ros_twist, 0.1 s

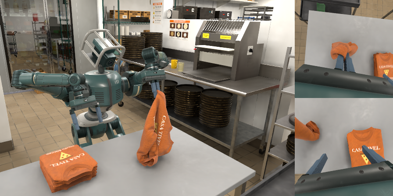R 476 -258 212, 40 7 -91, 18 -98 0, 110. L 571 53 325, 44 -6 -89, -13 -99 0, 5. Base. Camera 1443 -591 675, -79 53 -32, 55 83 2

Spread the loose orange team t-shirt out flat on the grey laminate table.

right_twist: {linear: {x: -0.008, y: -0.012, z: -0.002}, angular: {x: 0.00, y: 0.00, z: 0.00}}
right_gripper: {position: 0.110}
left_twist: {linear: {x: 0.004, y: 0.006, z: 0.038}, angular: {x: -0.02, y: -0.10, z: 0.00}}
left_gripper: {position: 0.000}
cmd_vel: {linear: {x: 0.000, y: 0.000}, angular: {z: 0.00}}
